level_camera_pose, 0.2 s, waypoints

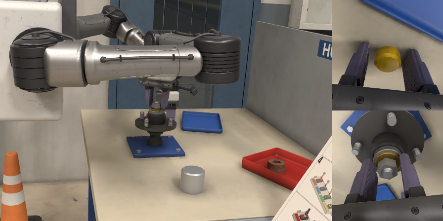R -7 327 1219, 0 100 0, -96 0 26, 34. L 32 457 1505, 0 100 0, 22 0 -98, 50. Base. Camera 471, 2 28 96, 100 -6 0
R498582555500600500404500526034 L508614626500600500522500402050 B500500500

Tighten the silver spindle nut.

R498582555500600500403500525000
